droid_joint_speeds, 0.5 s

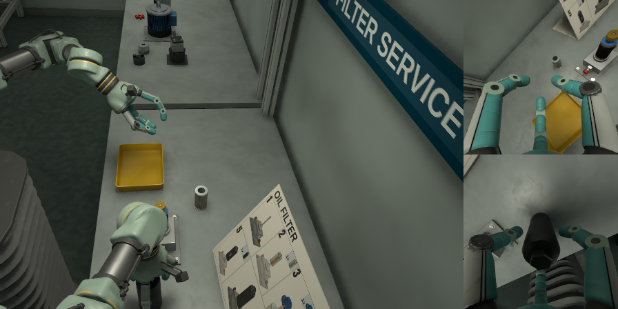R joints 93 37 -101 104 -119 96 14, 486 -172 98, -1 0 -100, -92 -40 1, 67, tips 0 -41 146, 36 21 147, -36 21 147. L joints 72 63 -60 133 -146 83 -66, 523 229 255, 71 -29 -64, -37 -93 0, 41, tips 0 29 146, 25 -15 146, -25 -15 146. Torso joints 351. Base. Camera 521 -607 931, 20 70 -68, 98 -19 10

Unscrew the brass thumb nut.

[0.14, 0.00, 0.22, 0.00, 0.03, 0.35, 1.07, 0.52, 0.000, 0.000, 0.000, 0.000, 0.000, 0.000, 0.000, 0.000, 0.000, 0.00, 0.00, 0.00, 0.00, 0.00, 0.00, 0.00, 0.71, 0.000, 0.000, 0.000, 0.000, 0.000, 0.000, 0.000, 0.000, 0.000, 0.000, 0.000, 0.000, 0.000]
